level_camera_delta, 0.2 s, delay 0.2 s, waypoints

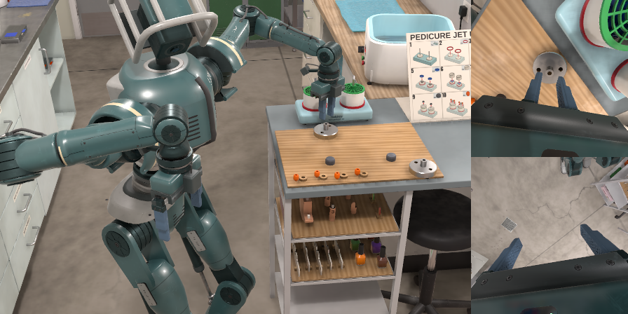R -137 749 979, 0 100 0, 46 0 89, 110. L 258 958 1775, -1 100 0, 76 1 65, 28. Base. Camera 1040, -2 53 85, 100 4 0

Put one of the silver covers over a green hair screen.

R500500500 L501508499500500500499 B500500500
